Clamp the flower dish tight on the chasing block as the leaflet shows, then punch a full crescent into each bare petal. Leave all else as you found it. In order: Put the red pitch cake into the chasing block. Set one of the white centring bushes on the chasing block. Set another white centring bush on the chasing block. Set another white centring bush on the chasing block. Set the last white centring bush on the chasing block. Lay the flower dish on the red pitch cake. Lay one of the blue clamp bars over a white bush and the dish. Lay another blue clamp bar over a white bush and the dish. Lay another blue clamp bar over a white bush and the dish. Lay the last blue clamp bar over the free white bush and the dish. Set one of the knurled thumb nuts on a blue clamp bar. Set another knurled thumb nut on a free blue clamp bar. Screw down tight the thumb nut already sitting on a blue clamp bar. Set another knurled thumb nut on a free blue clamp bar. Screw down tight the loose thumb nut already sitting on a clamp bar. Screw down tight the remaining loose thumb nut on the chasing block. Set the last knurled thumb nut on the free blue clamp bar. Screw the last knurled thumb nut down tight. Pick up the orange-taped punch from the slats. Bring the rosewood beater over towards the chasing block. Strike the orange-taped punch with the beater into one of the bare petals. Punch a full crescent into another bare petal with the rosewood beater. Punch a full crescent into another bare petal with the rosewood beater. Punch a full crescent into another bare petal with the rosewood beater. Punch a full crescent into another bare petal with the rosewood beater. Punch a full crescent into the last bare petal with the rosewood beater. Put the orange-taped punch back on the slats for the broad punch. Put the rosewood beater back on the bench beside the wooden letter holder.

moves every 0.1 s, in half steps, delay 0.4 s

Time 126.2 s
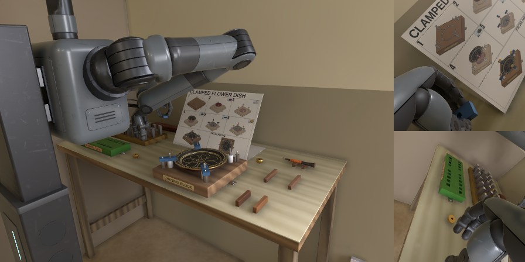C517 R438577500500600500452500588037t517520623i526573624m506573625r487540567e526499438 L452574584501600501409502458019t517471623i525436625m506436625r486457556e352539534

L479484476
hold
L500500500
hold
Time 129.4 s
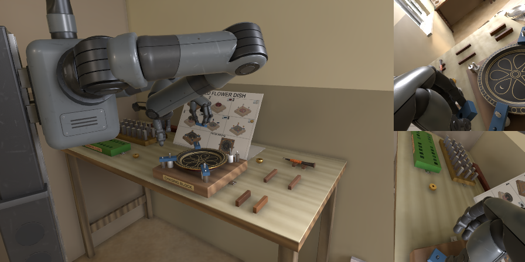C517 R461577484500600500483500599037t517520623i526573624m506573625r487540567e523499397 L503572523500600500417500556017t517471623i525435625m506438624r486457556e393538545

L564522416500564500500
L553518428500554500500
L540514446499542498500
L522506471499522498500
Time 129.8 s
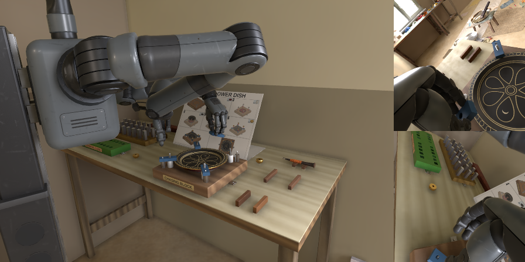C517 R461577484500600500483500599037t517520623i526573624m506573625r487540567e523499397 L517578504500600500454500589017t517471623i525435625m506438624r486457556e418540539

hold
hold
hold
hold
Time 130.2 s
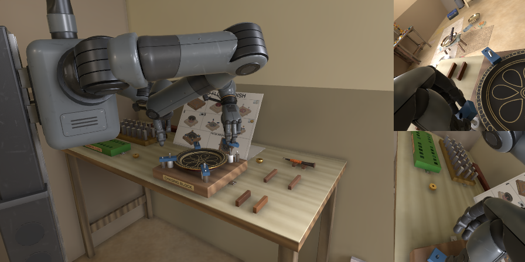C517 R461577484500600500483500599037t517520623i526573624m506573625r487540567e523499397 L528582490499600500489500599017t517471623i525435625m506438624r486457556e440538527

hold
L496502501495500487500t503486497
L492506503492498471500
L487508505488498460500
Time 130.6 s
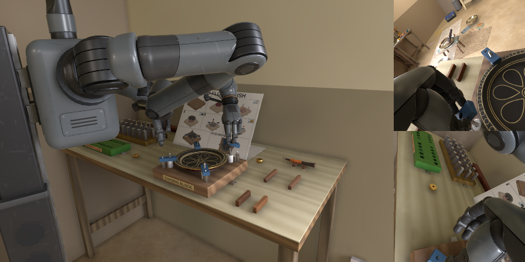C517 R461577484500600500483500599037t517520623i526573624m506573625r487540567e523499397 L528581490500600500489500599017t517471623i525435625m506438624r486457556e441537525

L487508505485498457500
L489508504487498462500
L494506502492498471500
L498502501496500482500
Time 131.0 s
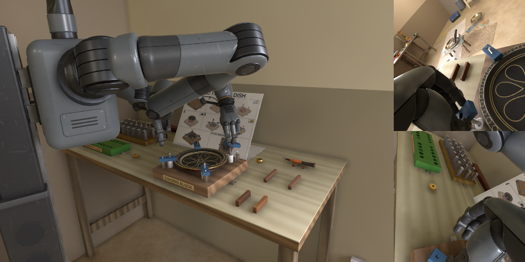C517 R461577484500600500483500599037t517520623i526573624m506573625r487540567e523499397 L528583490513599496489505599017t517471623i525435625m506438624r486457556e436541528

hold
hold
hold
L499502498
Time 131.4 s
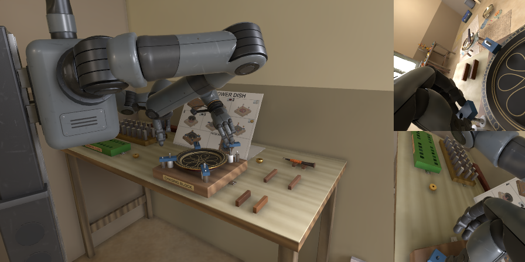C517 R461577484500600500483500599037t517520623i526573624m506573625r487540567e523499397 L526584490538592489490516598017t517471623i525435625m506438624r486457556e422549531

L501506496504502499500
L501510496508504499500
L501510496
L501510497504500499500
L499510498
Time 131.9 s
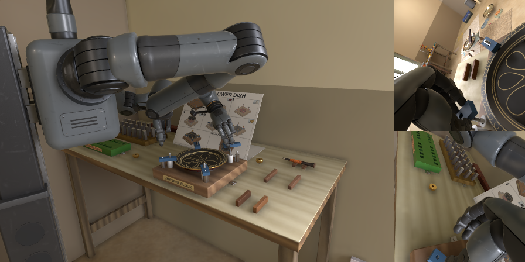C517 R461577484500600500483500599037t517520623i526573624m506573625r487540567e523499397 L527584490539591489491516598017t517471623i525435625m506438624r486457556e421550531

L497510499500500500500t501486496i499511497m500503499
L500510500
L500512500
L499512498
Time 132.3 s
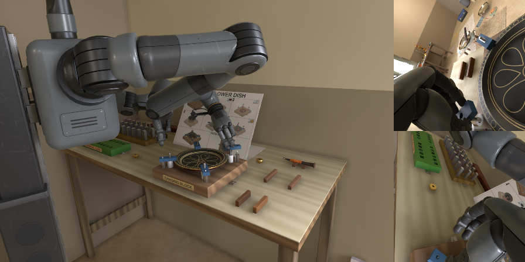C517 R461577484500600500483500599037t517520623i526573624m506573625r487540567e523499397 L527587490540591492493512599017t517471623i525435625m506438624r486457556e422550530

L499510498
L499510498
L500512500
L499512498
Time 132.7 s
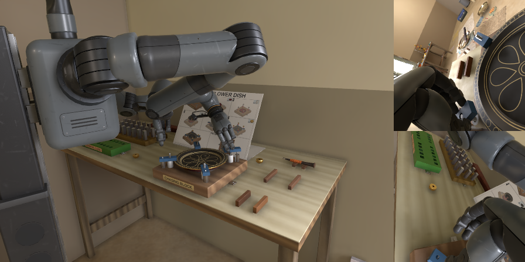C517 R461577484500600500483500599037t517520623i526573624m506573625r487540567e523499397 L527589490540591492493512599017t517471623i525436625m506438624r486457556e422551530

L499510498t502487496
L499508498t501494499i500505499m500501500
Lt499500500i500499500m500499500
Lt500501500
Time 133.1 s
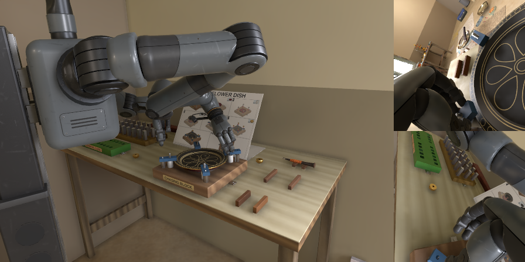C517 R461577484500600500483500599037t517520623i526573624m506573625r487540567e523499397 L527592490540591492493512599017t517470623i525435625m506438624r486457556e422552529

Lt500501500i500498500m500497500
Lt500502500i500498500m500497500
Lt500503500i500497500m500496500
Lt500508500i501493500m500492501r500502504
Lt500506500m500492501r500501505
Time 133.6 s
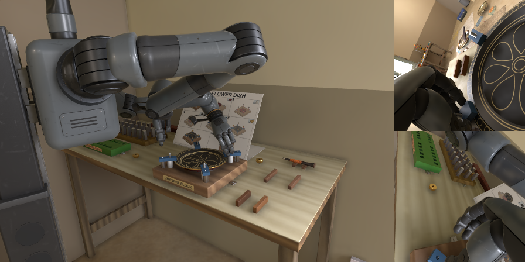C517 R461577484500600500483500599037t517520623i526573624m506573625r487540567e523499397 L527593490540591492493512599020t516473624i525434625m506437624r486457556e421552529

Lr500501505
Lr500501506
Lr500501505
Lr500501504
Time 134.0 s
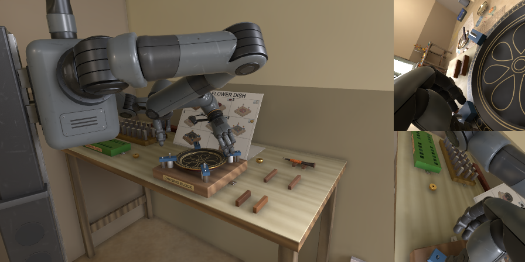C517 R461577484500600500483500599037t517520623i526573624m506573625r487540567e523499397 L527593489540591492493512599031t516478624i526429625m506431624r487458558e421552529

Li500501500
Lr500500501
hold
hold
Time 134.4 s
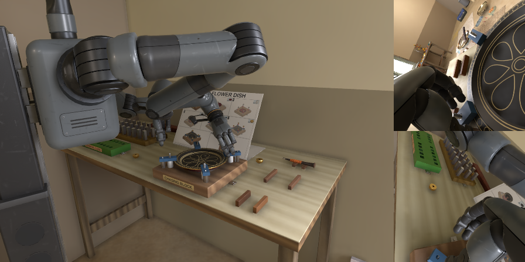C517 R461577484500600500483500599037t517520623i526573624m506573625r487540567e523499397 L527593489540591492493512599037t516480624i526426625m506427625r487459565e421552529

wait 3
L499500503
hold
hold
L500494500
L500468500
L492440503t501502500i500498500m500498500
L461440516501498502500t501505500i501494500m500495500
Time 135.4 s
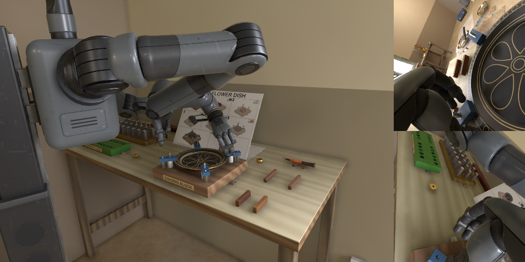C517 R461577484500600500483500599037t517520623i526573624m506573625r487540567e523499397 L527593490540591492493512599036t516480624i526427625m506427625r487459566e421552529

L428458531499494504500
L406486541500490511500t500503500
L401506543499486515500e408488532
L401518543499484515500
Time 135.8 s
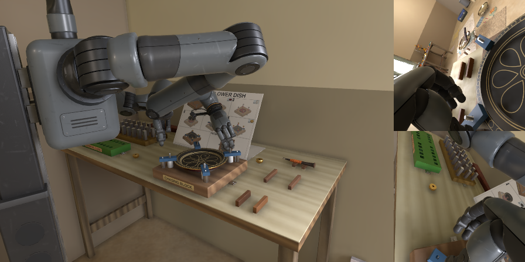C517 R461577484500600500483500599037t517520623i526573624m506573625r487540567e523499397 L525585490540591492493512599038t517481624i526426625m506426625r487459566e421551531

L401522543499486515500
L401522543500488513500
L399522544500488513500
L401522545500488513500
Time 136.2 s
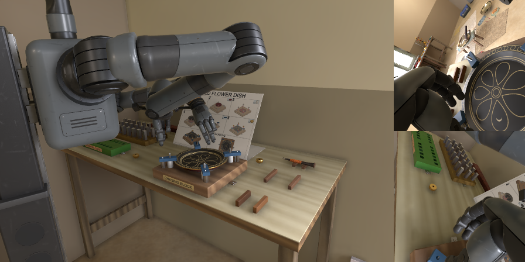C517 R461577484500600500483500599037t517520623i526573624m506573625r487540567e523499397 L505583499533594495483511598046t517485624i526421625m506422625r487459566e404549538

L401522545498488513500
L401522543498488513500
R506500500500502500500t500497500i500503500m500503500 L403522543500488513500
R532502506500512500500t500495500i500505500m500505500 L403522543500488513500
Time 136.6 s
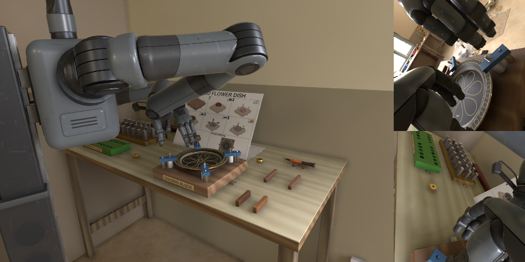C517 R461577484500600500483500599037t517520623i526573624m506573625r487540567e523499397 L483587509525597498472509596046t517485624i526421625m506422625r487459566e382544541

R562506514500524500500m500505500 L403522544500488513500
R589510520500534500500 L401522545500488513500
R603512523500540500500e502506480 L403522544500488513500
R610512523500544500500e501504485 L401524543501488515500
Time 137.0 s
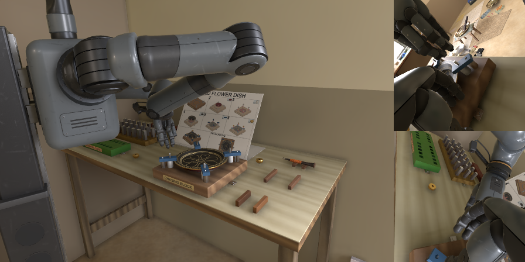C517 R462577484500600500485500599039t517519623i526575624m506575625r487540567e524499396 L462592518516599499463507593046t517485624i526421625m506422625r487459566e362534539

R610510523501542497500e500508489 L404522542500488513500
R610510523501542497500e502512493 L420518537500490511500
R610512523500544500500e501510502 L438514528499492509500
R610512523500542500500e499514509 L467508516500496506500
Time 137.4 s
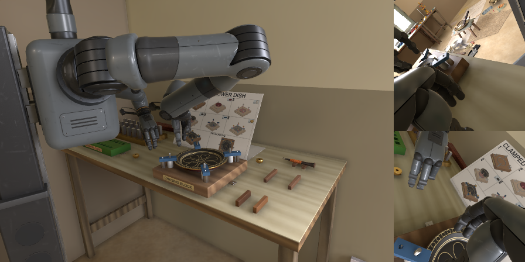C517 R482579489500600500511500599047t517515623i526578624m506579625r487540567e524501392 L440597528508600500454504589046t517485624i526421625m506422625r487459566e348523534

R610510523499542498500e499514515 L491504505
R608512524501542497500e500512523
R608512524501542497500e498516530
R608512524502542499500e497516535
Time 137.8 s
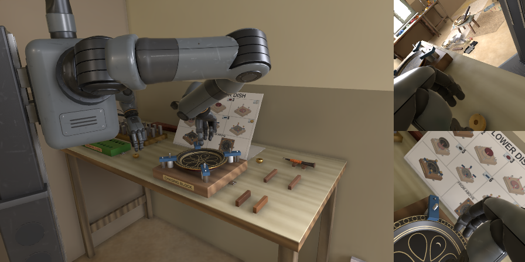C517 R506582494500600500542500591047t517515623i526578624m506579625r487540567e524503390 L424601535501600500448501585046t517485624i526421625m506422625r487459566e339517528

R608510524502544499500e493518541 Le501496502
R605512522499550498500e489520553
R603518523499554498500
R595534522501540497500
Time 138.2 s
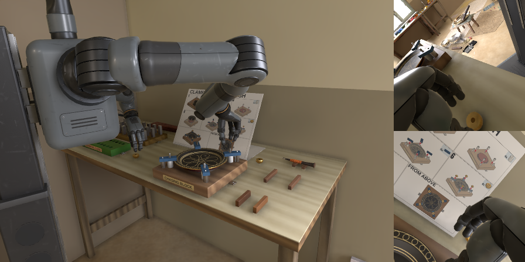C517 R529584500500600500569500573047t517515623i526578624m506579625r487540567e524505395 L424601535500600500448500585046t517485624i526421625m506422625r487459566e339517528

R581546518501522497500
R550558510
R517558505
R500538500e492518513
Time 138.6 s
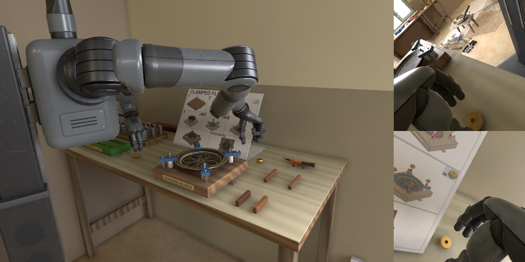C517 R552588505499600500590501544047t517515623i526578624m506579625r487540567e521510406 L424601535500600500448500585046t517485624i526421625m506422625r487459566e339516528

hold
R498500501
hold
hold
